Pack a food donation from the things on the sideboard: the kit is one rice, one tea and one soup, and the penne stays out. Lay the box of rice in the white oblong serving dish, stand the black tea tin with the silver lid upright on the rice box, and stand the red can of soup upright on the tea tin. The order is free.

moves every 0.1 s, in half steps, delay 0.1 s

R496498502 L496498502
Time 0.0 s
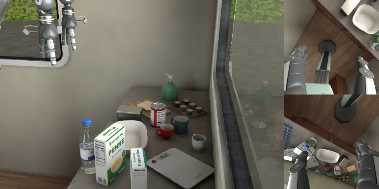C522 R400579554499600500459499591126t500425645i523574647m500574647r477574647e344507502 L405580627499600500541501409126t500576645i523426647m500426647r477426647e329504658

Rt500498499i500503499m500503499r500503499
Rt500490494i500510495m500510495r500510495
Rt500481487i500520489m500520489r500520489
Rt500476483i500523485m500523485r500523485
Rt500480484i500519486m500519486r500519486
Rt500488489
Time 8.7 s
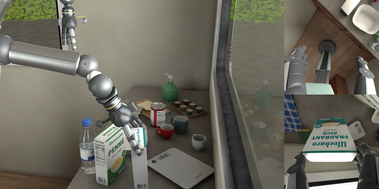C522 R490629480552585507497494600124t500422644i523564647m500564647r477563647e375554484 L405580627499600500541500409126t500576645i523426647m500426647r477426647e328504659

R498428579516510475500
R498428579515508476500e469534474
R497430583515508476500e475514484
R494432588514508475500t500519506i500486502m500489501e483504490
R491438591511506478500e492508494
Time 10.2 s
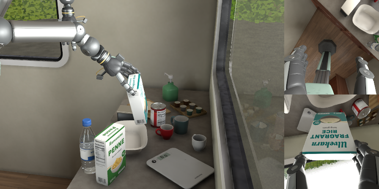C522 R484607550567574510503484599123t500423644i523564647m500563647r477562648e381534499 L405580627499600500541501409126t500576645i523426647m500426647r477426647e328504659

R470556573483490530500
R470562570484490528500
R473570560488492523500t500517506i500485503
R479578547490494517500
R487576528494496511500e545544534
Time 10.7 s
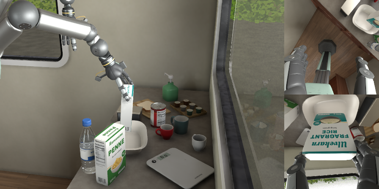C522 R477626568546589503498498600123t500423644i523564647m500563647r477562648e394530522 L405580627499600500541501409126t500576645i523426647m500426647r477426647e328504658

R492570511e536550512
R496558499e525538506
R496544499500500500500t500516506e518526509
R493524502
hold
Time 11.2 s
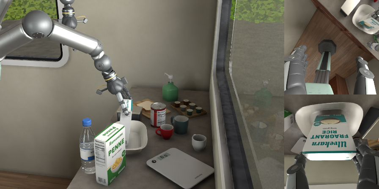C522 R476644570542591501497500600123t500422643i523564647m500563647r477562648e401539523 L406580626499600500541501409126t500576645i523426647m500426647r477426647e328504658

hold
R494492501
hold
hold
hold
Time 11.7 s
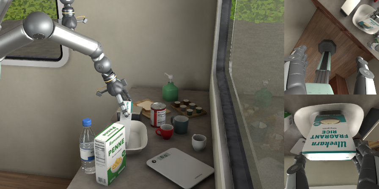C522 R476644570542591502497500600124t500421643i523564647m500563647r477562648e400539523 L405580627499600500541501409126t500576645i523426647m500426647r477426647e328504659

R496496499
hold
hold
hold
R496494499498498499500
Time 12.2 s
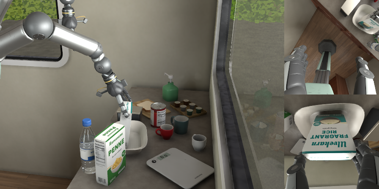C522 R476645570542591502497500600124t500421643i523564647m500563647r477562648e400539523 L405580627499600500541501409126t500576645i523426647m500426647r477426647e328504659

R494498501498498493500
R492500501498496489500
R492500501497496488500
R492500501497496488500
R493502502497496490500
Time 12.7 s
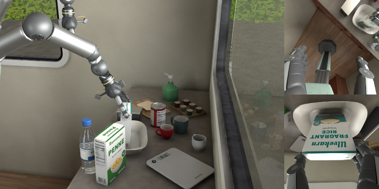C522 R476646570550587501493503600124t500421643i523564647m500563647r477562648e400539522 L405580627499600500541501409126t500576645i523426647m500426647r477426647e328504659

R494504501499498494500
R494506501
R494494501
hold
hold
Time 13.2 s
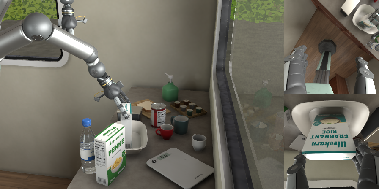C522 R476647570552585501493503600124t500421643i523564647m500563647r477562648e400540521 L405580627499600500541501409126t500576645i523426647m500426647r477426647e329504658

hold
hold
hold
R494496501500500497500t500514506i500486502r500490501
R497498500t500507503i500494501m500496501r500496501
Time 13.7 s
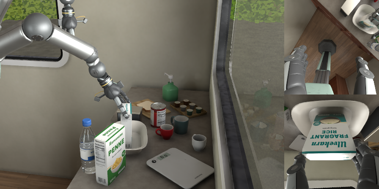C522 R475647570553585501493503600124t500421643i523564647m500563647r477562648e400540521 L405580627499600500541501409126t500576645i523426647m500426647r477426647e328504659

Rt500501500i500501500m500501500r500501500
Rt500501500
Rt500499500m500501500r500501500
Ri500500501
Rt500499499i500501500m500501500r500501500
R494494501t500496497i500506500m500505500r500507500
R486476499t500493495i500514496m500513497r500516496
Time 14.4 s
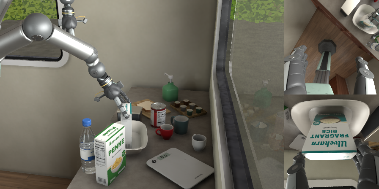C522 R476646570553585501493503600126t500418642i523567647m500566647r477565647e400540521 L405580627499600500541501409126t500576645i523426647m500426647r477426647e329504658

R477458498500498497500t500492494i500515494m500516494r500517494
R468446496505496494500t500492493i500513492m500515492r500514492
R462446491511492488500t500491493i500512492m500513492r500512492
R466468485516488485500t500489492i500512492m500512492r500512492
R475496484520484483500t500489491i500512492m500512492r500512492
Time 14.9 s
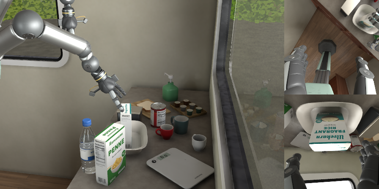C522 R469635569558581508488498599126t500408634i523587638m500587639r477587639e391538506 L405580627499600500541500409126t500576645i523426647m500426647r477426647e329504658

R483516482523482482500
R488524483524482481500t500497497
R486526485524484478500t500500499
R482530487522486477500t500502501
R476536495518492473500t500502501
